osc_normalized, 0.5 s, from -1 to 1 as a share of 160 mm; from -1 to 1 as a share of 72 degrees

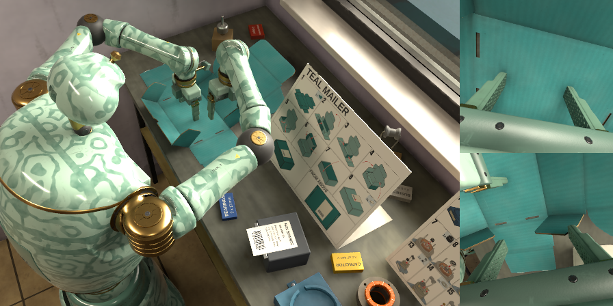R 538 7 101, -11 2 -99, 97 -20 -12, 92. L 509 156 15, 1 0 -100, -20 -98 0, 87. Base. Camera -88 -685 1116, 41 44 -80, 73 -68 0

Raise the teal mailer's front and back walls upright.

[-0.286, 0.057, 0.026, 0.003, 0.030, 0.002, -0.87, 0.000, 0.000, 0.000, 0.000, 0.000, 0.000, -0.64, 0.000, 0.000, 0.000]
